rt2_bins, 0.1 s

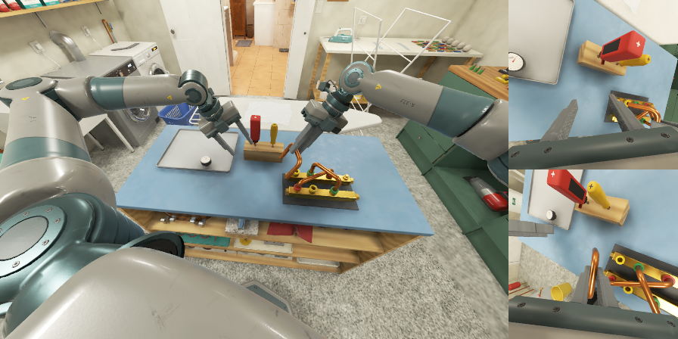R 578 119 211, -24 37 -90, 50 -75 -44, 15. L 530 318 184, 31 -31 -90, 65 -62 44, 72. Base. Head 28 49. Camera 124 40 619, 57 31 -76, 48 -88 0

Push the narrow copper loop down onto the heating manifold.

0 129 121 127 116 120 142 255 125 149 118 135 139 149 111 128 128 128 128 128
